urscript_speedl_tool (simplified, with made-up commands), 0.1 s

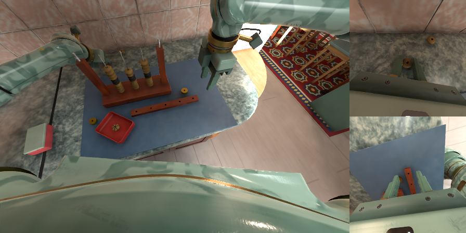R 112 306 286, -1 100 -1, 25 -1 -97, 46. L -356 405 512, 0 74 67, 100 1 0, 25. Base. Camera 429, 0 90 44, 100 0 0

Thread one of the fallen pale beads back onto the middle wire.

right: speedl(in_tool([0.000, 0.000, 0.000, 0.00, 0.00, 0.00]), a=5)
right: rq_move(149)
left: speedl(in_tool([0.062, 0.006, -0.085, 0.00, 0.00, 0.00]), a=5)
left: rq_move(210)
set_base([0.000, 0.000, 0.00])
